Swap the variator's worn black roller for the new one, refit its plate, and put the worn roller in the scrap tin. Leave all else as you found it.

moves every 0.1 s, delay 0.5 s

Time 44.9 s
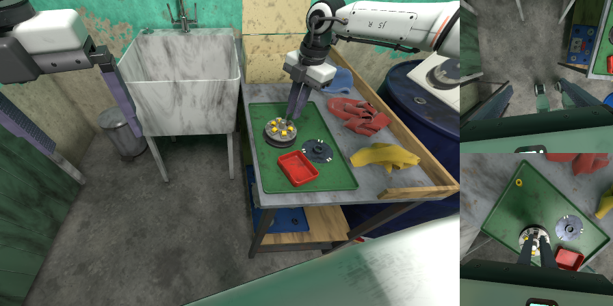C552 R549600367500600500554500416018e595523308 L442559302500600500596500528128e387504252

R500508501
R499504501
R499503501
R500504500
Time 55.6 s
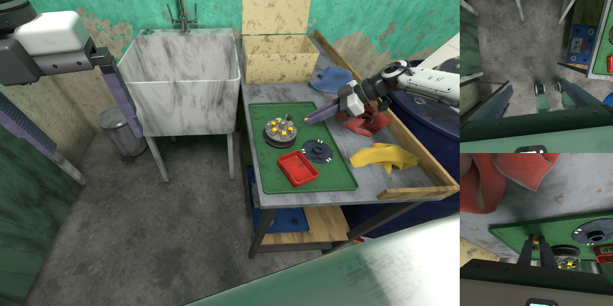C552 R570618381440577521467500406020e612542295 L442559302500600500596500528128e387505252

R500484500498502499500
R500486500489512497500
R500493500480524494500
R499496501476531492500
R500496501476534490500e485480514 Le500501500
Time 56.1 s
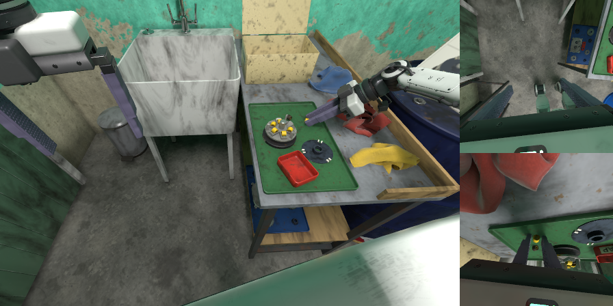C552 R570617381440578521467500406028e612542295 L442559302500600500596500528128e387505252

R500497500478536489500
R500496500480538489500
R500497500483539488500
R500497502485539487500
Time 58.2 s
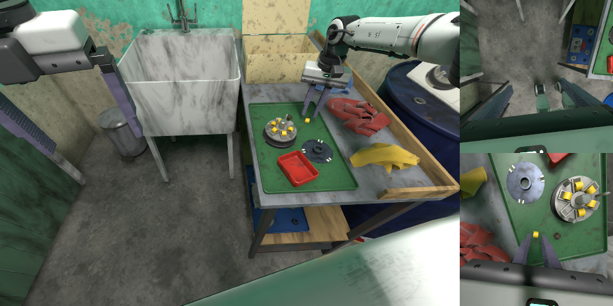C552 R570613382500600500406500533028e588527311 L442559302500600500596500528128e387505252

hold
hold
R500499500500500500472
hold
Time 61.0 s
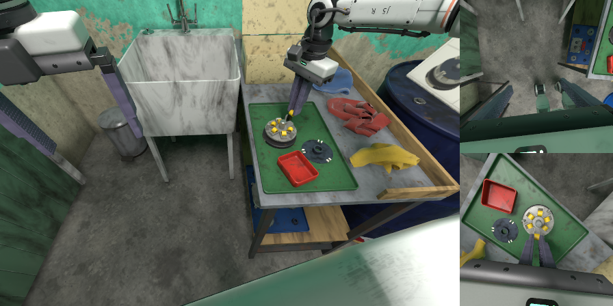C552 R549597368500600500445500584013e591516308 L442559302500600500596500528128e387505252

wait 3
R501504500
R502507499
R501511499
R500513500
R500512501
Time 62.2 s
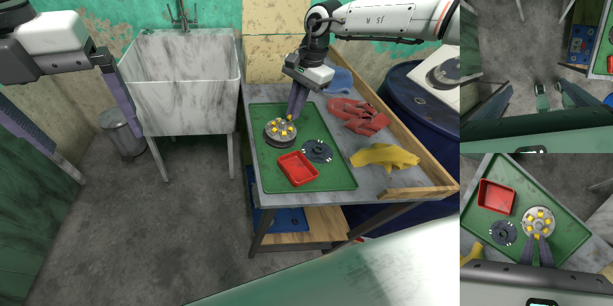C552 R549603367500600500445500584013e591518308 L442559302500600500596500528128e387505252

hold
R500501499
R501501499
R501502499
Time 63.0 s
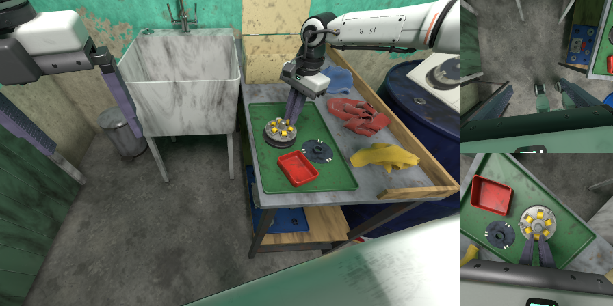C552 R549607368500600500445500584013e591519309 L442559302500600500596500528128e387505252

hold
hold
R500500500500500500510
R500500500500500500504
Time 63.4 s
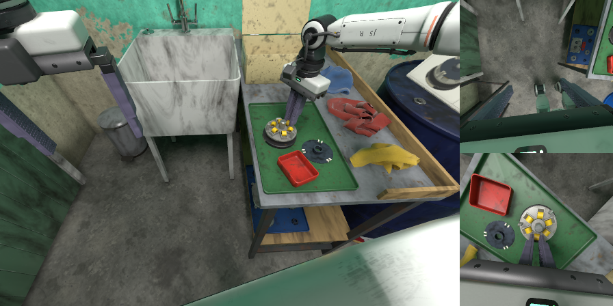C552 R549608368500600500445500584013e591520309 L442559302500600500596500528128e387505252

hold
hold
R499500502
hold
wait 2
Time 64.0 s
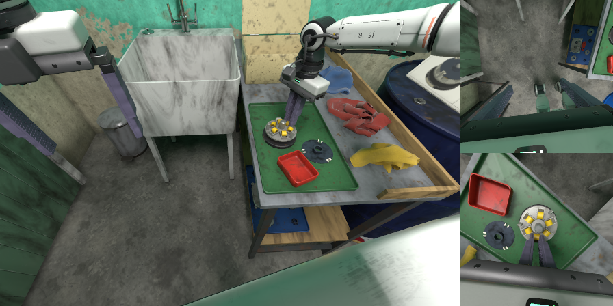C552 R549608367500600499445501584021e591520309 L442559302500600500596500528128e387505252

hold
hold
R500496500
R500492500
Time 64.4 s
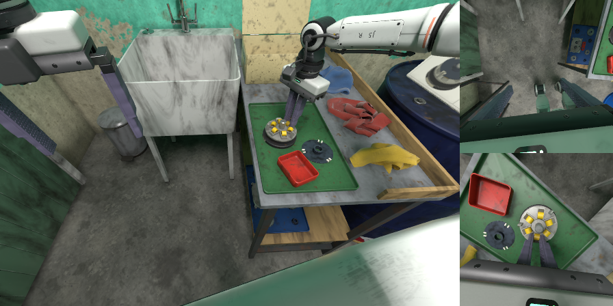C552 R549608367500600500445500584017e591520309 L442559302500600500596500528128e387505252

R500486500
R502480497
R514479486
R527481473
R536492463
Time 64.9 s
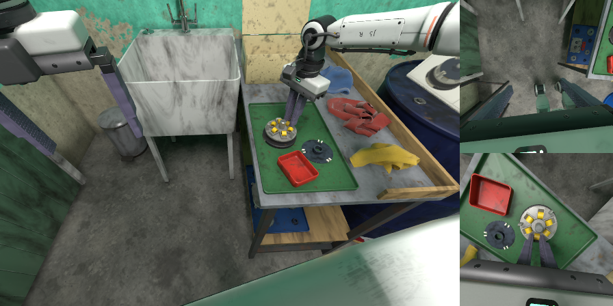C552 R549607367500600500445500584017e591519309 L442559302500600500596500528128e387505252

R539505460e547514465
R533523467e536519471
R524536477
R512532488
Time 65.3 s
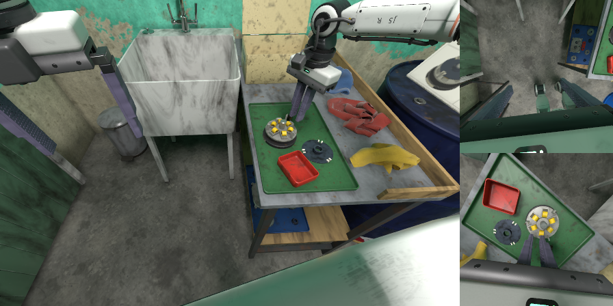C552 R555598361500600500445500584017e600516303 L442559302500600500596500528128e387505252

R504522496
R501512499e501507500
R500505500e501507500
hold
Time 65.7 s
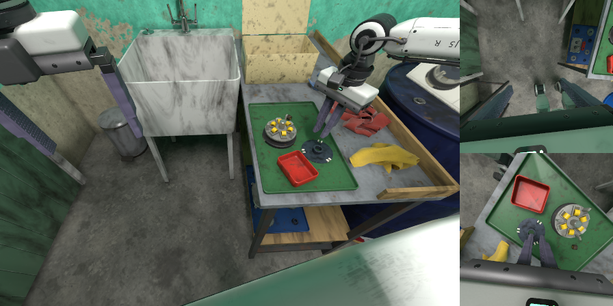C552 R569606347500600501445499584017e616522290 L442559302500600500596500528128e387505252

hold
hold
R500500500500500500529
hold
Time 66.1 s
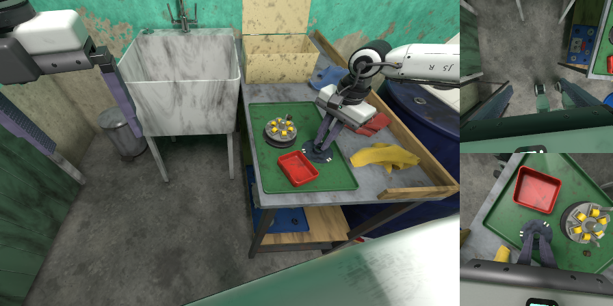C552 R570613346500600500445500584017e617526290 L442559302500600500596500528128e387505252

hold
hold
hold
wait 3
R500503500
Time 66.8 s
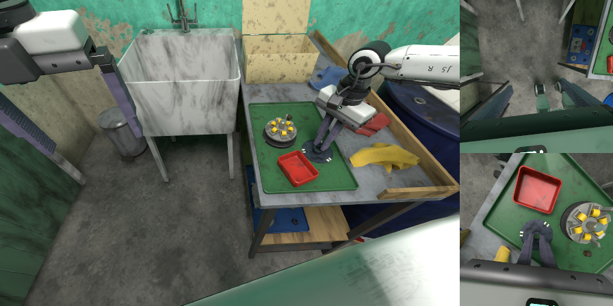C552 R570613346500600500445500584027e617526290 L442559302500600500596500528128e387505252

R500509500
R500512500
R500512500
R500510500
R500505500
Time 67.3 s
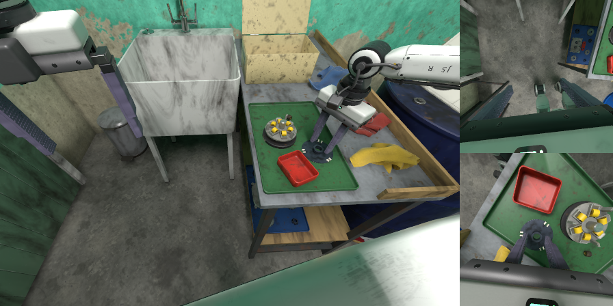C552 R570613346500600500445500584046e617526290 L442559302500600500596500528128e387505252

R500502500
hold
hold
hold
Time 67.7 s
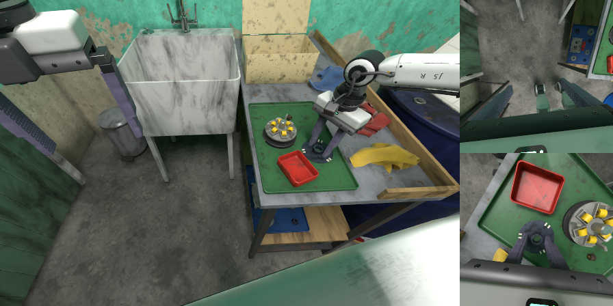C552 R570618346500600500445500584046e616527291 L442559302500600500596500528128e387505252

R500500500500500500474
hold
hold
hold
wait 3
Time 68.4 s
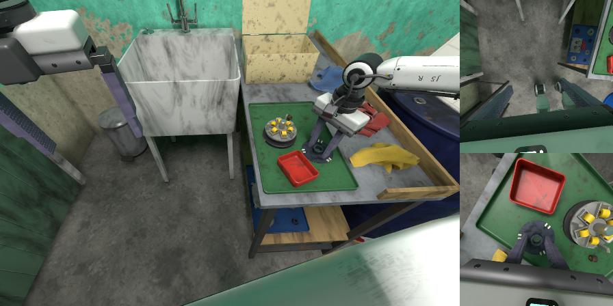C552 R570619346500600500445500584046e616527291 L442559302500600500596500528128e387505252

hold
R499494500
R499486500
R500473501
R498462502
R489456506
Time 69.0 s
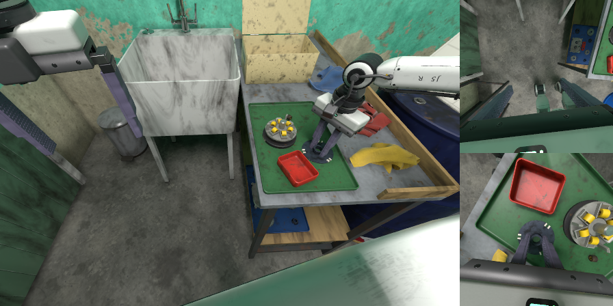C552 R570619346500600500445500584032e616527291 L442559302500600500596500528128e387505252

R478457513
R465470522e472483525
R455486527e461485532
R453498528e457490531
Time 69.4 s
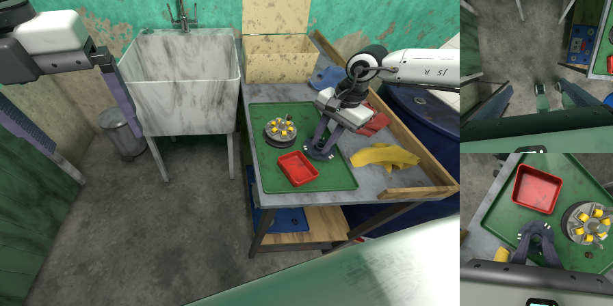C552 R570610346500600500445500584032e617525289 L442559302500600500596500528128e387505252

R458504526
R472508518
R485510509
R495507503
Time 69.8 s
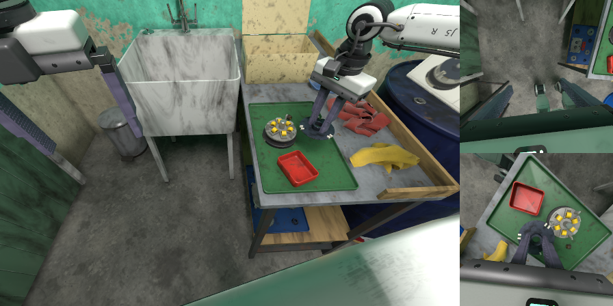C552 R558595353500600500445500584032e605519300 L442559302500600500596500528128e387505252

R500503501
hold
R500500500
hold
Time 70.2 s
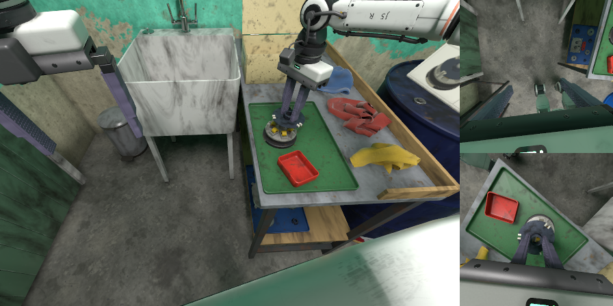C552 R543597363500600499445501584032e592519308 L442559302500600500596500528128e387505252

hold
hold
R500502500
R500504500
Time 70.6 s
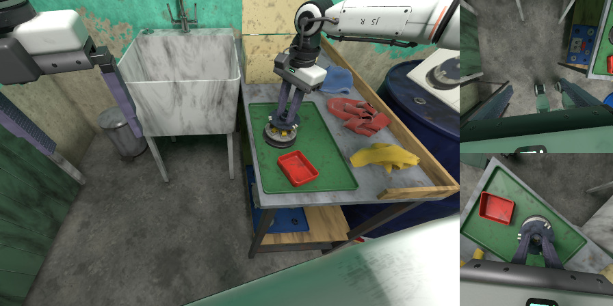C552 R542599363500600500445500584032e592519308 L442559302500600500596500528128e387505252

R500505500
R500506500
R500506500
R500507500
R501507500
R501507500
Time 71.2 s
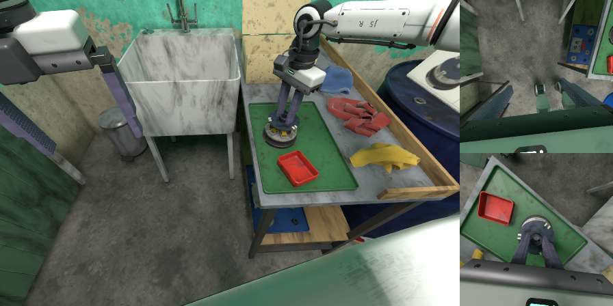C552 R542601363500600500445500584032e592520308 L442559302500600500596500528128e387505252

R500505500
R500504501
hold
hold
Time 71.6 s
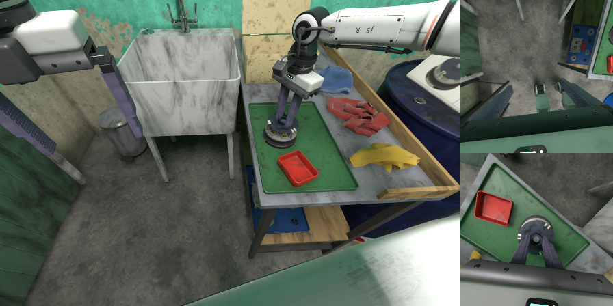C552 R542604363500600500445500584032e592521309 L442559302500600500596500528128e387505252

hold
R501500500500500500510
R501500500500500500508
hold
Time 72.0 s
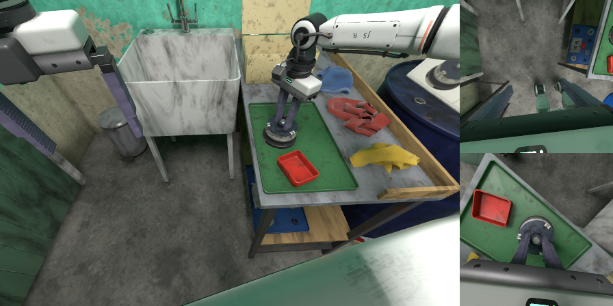C552 R542606363500600500445500584032e591522309 L442559302500600500596500528128e387505252

hold
hold
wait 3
R499497500
R500494500
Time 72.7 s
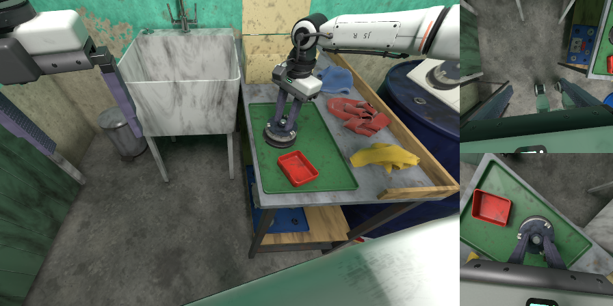C552 R542606363500600500445500584040e591522309 L442559302500600500596500528128e387505252

R500489500
R501485502
R508483514
R516485527
R521494538
R524507542
